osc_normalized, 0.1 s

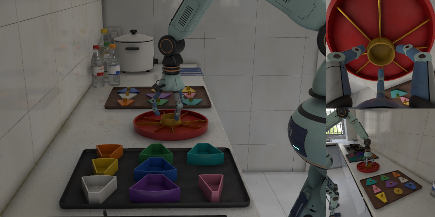R 469 -247 58, 1 -1 -100, 39 -92 1, 80, tips 0 -48 146, 42 24 146, -41 24 146. Base. Camera 502 1127 514, 0 -95 -30, -100 1 -1

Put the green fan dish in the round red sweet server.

[-0.004, 0.000, 0.010, 0.000, 0.000, 0.000, -0.14, 0.000, 0.000, 0.000, 0.000, 0.000, 0.000, 0.000, 0.000, 0.000, 0.000, 0.000, 0.000]
